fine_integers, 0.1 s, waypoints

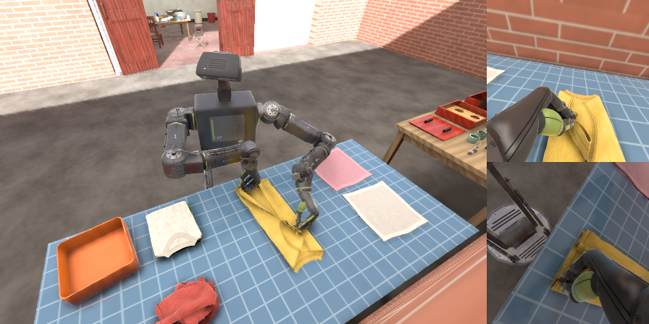R 298 41 813, 11 -57 -81, -16 80 -58, 0, tips 15 36 124, 22 48 125, 6 48 126, -13 47 122, -28 49 109. L 552 227 827, 43 -54 -72, -78 -63 1, 0, tips 13 -41 125, 22 -49 125, 2 -49 126, -12 -47 122, -28 -49 109. Base. Camera 984 -68 1607, -73 12 -68, 16 99 0
29808,4081,81260,-2864,29220,-9359,0,1458,3637,12385,2232,4799,12493,591,4754,12602,-1259,4672,12192,-2765,4933,10909,55161,22749,82657,23894,-11408,9485,0,1298,-4076,12470,2222,-4906,12528,173,-4886,12579,-1242,-4651,12176,-2761,-4879,10893,0,0,0

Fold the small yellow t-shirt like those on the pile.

30011,3673,81623,-2857,29220,-9351,0,1869,6631,10983,1856,3185,11699,500,3830,12097,-1258,4763,12118,-2746,4989,10906,55575,20863,84538,23875,-11809,9176,0,1841,-7371,10860,1851,-3083,11675,444,-3937,12038,-1243,-4658,12181,-2753,-4875,10894,-6,-83,-8
